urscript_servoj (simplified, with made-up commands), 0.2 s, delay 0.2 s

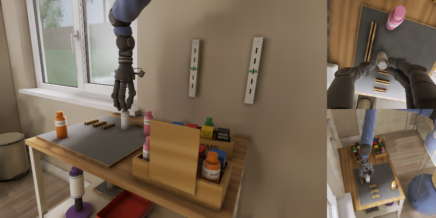R joints 106 15 -117 95 -67 15 -22, 773 6 119, -3 -1 -100, -98 -19 3, 31, tips 0 -27 177, 15 26 178, -15 26 178. Torso joints 633. Base. Camera 178 -525 300, 85 48 -24, 50 -87 4
servoj([1.8536, 0.2694, -2.0398, 1.6617, -1.1723, 0.2561, -0.3919])
rq_move(204)
set_thumb([0.000, -0.027, 0.177])
set_index([0.015, 0.026, 0.178])
set_middle([-0.015, 0.026, 0.178])
set_torso([0.633])
set_base([0.000, 0.000, 0.0000])

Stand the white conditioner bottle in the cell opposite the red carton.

servoj([1.8514, 0.2699, -2.0405, 1.6613, -1.1711, 0.2538, -0.3922])
rq_move(221)
set_thumb([0.000, -0.021, 0.177])
set_index([0.015, 0.021, 0.178])
set_middle([-0.015, 0.021, 0.178])
set_base([0.000, 0.000, 0.0003])
